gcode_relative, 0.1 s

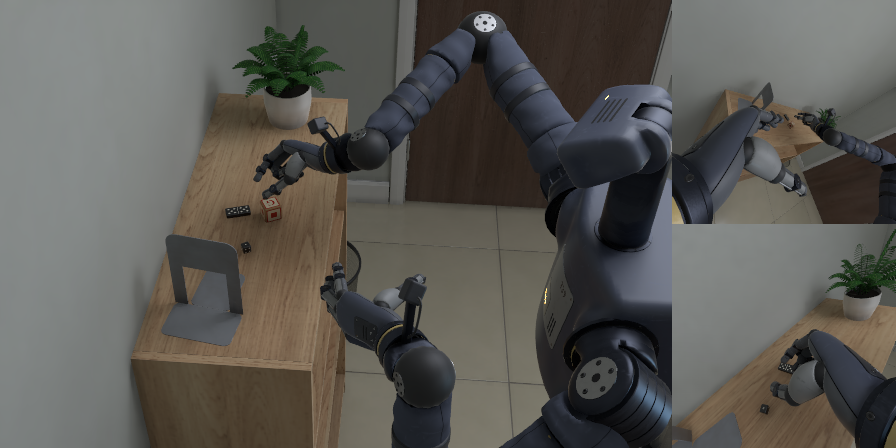R 618 -286 113, 69 32 -64, 45 -89 3, 20, tips 15 22 124, 16 71 125, 6 44 74, -10 40 66, -21 39 60. L 397 88 262, -19 -95 -23, -98 17 11, 96, tips 15 12 123, 21 -106 124, 4 -106 125, -13 -107 122, -28 -104 102. Camera 376 990 1150, 6 -75 -66, -100 -9 0

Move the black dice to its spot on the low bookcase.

T1 G91 G1 X-7.1 Y8.7 Z-14.0 A0.2 B0.6 C-0.1 S20.3
